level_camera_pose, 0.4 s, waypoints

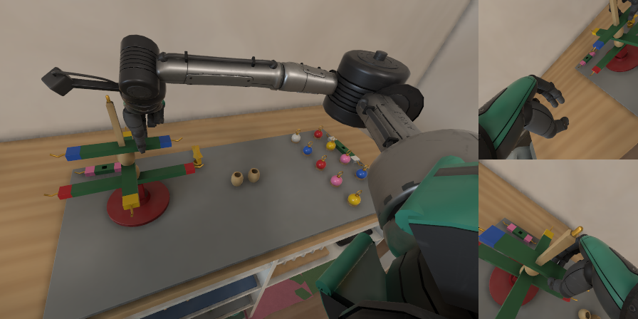R -186 311 395, -6 100 -2, -37 0 93, 23, tips 15 26 124, 23 63 125, 7 64 125, -10 43 56, -22 42 51. L -446 209 136, 0 100 1, 14 1 -99, 26, tips 15 -27 124, 24 -67 125, 6 -68 125, -10 -40 66, -22 -39 60. Base. Head -40 34. Camera 518, 6 65 75, 100 -10 0
R453578349494600498463500593023t500500500i500500500m500500500r500500500l500500500 L388552284500600501514501401026t500500500i500500500m500500500r500500500l500500500 B500500500 E500500

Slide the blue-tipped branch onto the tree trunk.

R453578349494600498463500593024t500499500i500501500m500501500r500499500l501499500 Lt500501501
